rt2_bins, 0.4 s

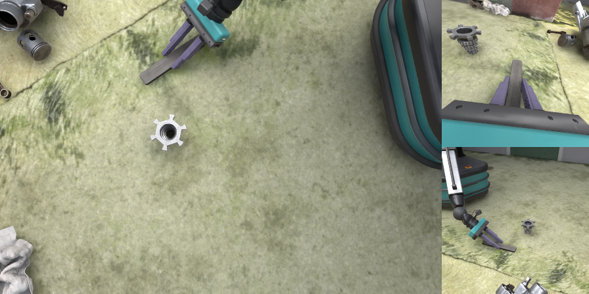R 792 -170 19, 73 35 -59, 44 -90 0, 34. Camera 721 168 955, -2 -8 -100, -99 17 0

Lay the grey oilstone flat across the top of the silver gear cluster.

0 129 134 160 128 128 128 208
